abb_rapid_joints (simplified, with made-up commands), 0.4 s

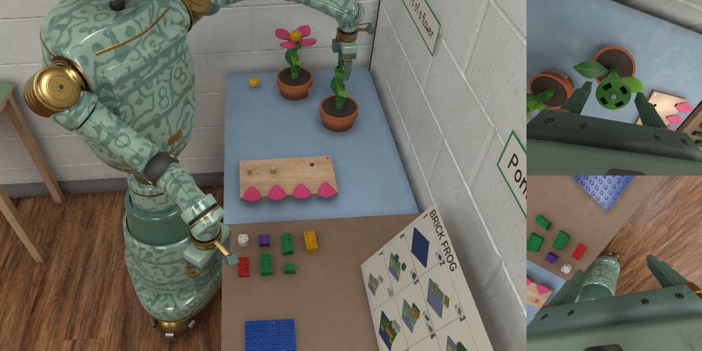R joints 40 -20 27 93 73 161 78, 477 -268 926, -5 0 -100, 0 -100 0, 110. L joints 48 81 -53 78 113 -94 63, 395 596 957, 1 0 -100, 62 -78 0, 78. Torso joints 384. Base. Camera 949 -703 1896, -40 56 -72, 84 55 -3
T_ROB_R: MoveAbsJ [39.8,-19.8,27.2,93.2,72.6,161.5,77.8], v10, fine, tool0;
T_ROB_R: g_MoveTo 110.0;
T_ROB_L: MoveAbsJ [47.9,80.6,-53.0,78.3,113.4,-94.4,62.7], v10, fine, tool0;
T_ROB_L: g_MoveTo 77.7;
Set_torso [383.8];
Set_base [0.0,0.0,0.0];

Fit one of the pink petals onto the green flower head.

T_ROB_R: MoveAbsJ [39.8,-19.7,27.2,93.2,72.7,161.5,77.8], v10, fine, tool0;
T_ROB_L: MoveAbsJ [51.4,83.8,-51.0,85.3,117.8,-102.4,66.8], v150, fine, tool0;
Set_base [-0.1,0.0,0.0];
